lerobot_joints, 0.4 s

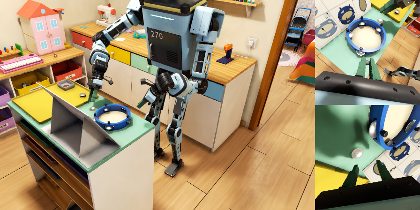R joints 59 37 -73 93 30 -51 -92, 559 -157 848, 60 21 -77, 25 87 43, 52. L joints 25 7 -4 105 43 -94 -49, 469 147 898, 28 -58 -76, -90 -43 -1, 11. Torso joints 505. Base. Camera 1280 901 1608, -66 -52 -54, -63 78 3
{"right_j1.pos": 58.7, "right_j2.pos": 36.8, "right_j3.pos": -72.6, "right_j4.pos": 93.0, "right_j5.pos": 29.5, "right_j6.pos": -51.2, "right_j7.pos": -92.1, "right_grip.pos": 47, "left_j1.pos": 25.4, "left_j2.pos": 7.5, "left_j3.pos": -3.7, "left_j4.pos": 104.6, "left_j5.pos": 42.6, "left_j6.pos": -93.9, "left_j7.pos": -48.8, "left_grip.pos": 10, "t1.pos": 504.9, "forward.pos": 0.0, "left.pos": 0.0, "turn_left.pos": 0.0}

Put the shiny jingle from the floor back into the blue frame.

{"right_j1.pos": 56.4, "right_j2.pos": 31.8, "right_j3.pos": -62.9, "right_j4.pos": 89.2, "right_j5.pos": 37.8, "right_j6.pos": -64.7, "right_j7.pos": -68.7, "right_grip.pos": 47, "left_j1.pos": 25.4, "left_j2.pos": 7.5, "left_j3.pos": -3.7, "left_j4.pos": 104.6, "left_j5.pos": 42.6, "left_j6.pos": -93.9, "left_j7.pos": -48.8, "left_grip.pos": 0, "t1.pos": 504.9, "forward.pos": 0.1, "left.pos": -0.3, "turn_left.pos": 0.0}
